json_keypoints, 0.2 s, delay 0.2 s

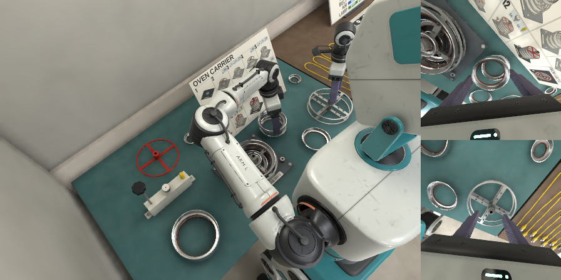R 364 -379 99, -17 -9 -98, 44 -90 0, 69. L 429 -101 92, -9 -18 -98, 88 -48 1, 109. Base. Camera 31 403 895, 49 -27 -83, -58 -81 -8
{"right": {"points": [385.4, -368.8, 217.1, 344.6, -339.1, 99.4, 384.3, -419.3, 99.4]}, "left": {"points": [439.6, -79.1, 209.5, 485.6, -131.6, 92.7, 373.0, -69.7, 91.2]}, "base": [0.0, 0.0, 0.000]}

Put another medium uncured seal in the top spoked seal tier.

{"right": {"points": [385.2, -368.6, 217.3, 344.5, -338.9, 99.5, 384.2, -419.1, 99.6]}, "left": {"points": [407.1, -7.8, 263.4, 443.6, -60.7, 146.0, 344.6, 4.7, 145.7]}, "base": [-0.2, 0.0, 0.000]}
